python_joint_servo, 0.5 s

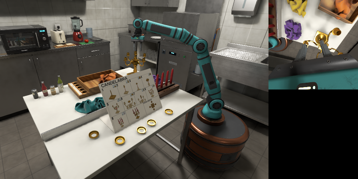R joints -27 21 57 0 102 97, 761 360 306, 0 0 -100, 94 34 0, 46. Base. Camera -71 1541 663, 52 -71 -47, -80 -60 2
arm.servo_j([-0.476, 0.368, 0.998, -0.004, 1.773, 1.699])
arm.gripper.move(0.046)
base.move(0.000, 0.000, 0.000)

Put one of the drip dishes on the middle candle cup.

arm.servo_j([-0.678, 0.313, 1.046, 0.003, 1.779, 1.913])
arm.gripper.move(0.078)
